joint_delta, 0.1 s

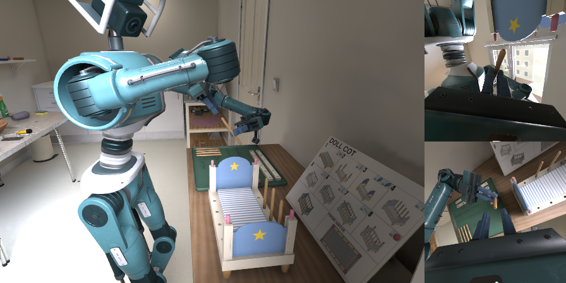R joints 104 3 -84 122 -109 97 125, 334 75 1153, 55 14 -82, -6 -98 -21, 25. L joints 65 37 -82 69 -24 95 -125, 409 99 1052, -64 -76 -10, 69 -63 35, 8. Torso joints 479. Base. Camera 360 -794 1352, -4 94 -35, 100 4 0

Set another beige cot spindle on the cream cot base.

R496501494497493495496500 L500500500500500501500492
